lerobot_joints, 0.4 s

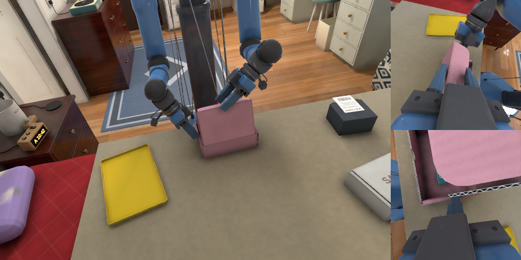R joints 0 11 97 27 -93 -93, 546 -111 89, 23 46 -86, 95 7 29, 0. L joints -6 18 101 48 -100 -64, 542 5 209, 10 -75 -66, -99 -8 -6, 45. Torso joints 617. Base. Camera 1227 -103 716, -75 0 -66, 12 98 -14
{"right_j1.pos": -0.2, "right_j2.pos": 10.7, "right_j3.pos": 97.3, "right_j4.pos": 27.3, "right_j5.pos": -92.8, "right_j6.pos": -92.9, "right_grip.pos": 0, "left_j1.pos": -5.7, "left_j2.pos": 18.2, "left_j3.pos": 100.7, "left_j4.pos": 48.2, "left_j5.pos": -99.5, "left_j6.pos": -63.9, "left_grip.pos": 48, "t1.pos": 617.1, "forward.pos": 0.0, "left.pos": 0.0, "turn_left.pos": 0.0}

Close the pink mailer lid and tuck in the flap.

{"right_j1.pos": -0.6, "right_j2.pos": 10.7, "right_j3.pos": 95.6, "right_j4.pos": 26.2, "right_j5.pos": -91.9, "right_j6.pos": -93.2, "right_grip.pos": 0, "left_j1.pos": -12.7, "left_j2.pos": 7.4, "left_j3.pos": 111.4, "left_j4.pos": 32.6, "left_j5.pos": -92.5, "left_j6.pos": -68.1, "left_grip.pos": 48, "t1.pos": 615.8, "forward.pos": 0.1, "left.pos": 0.0, "turn_left.pos": 0.0}
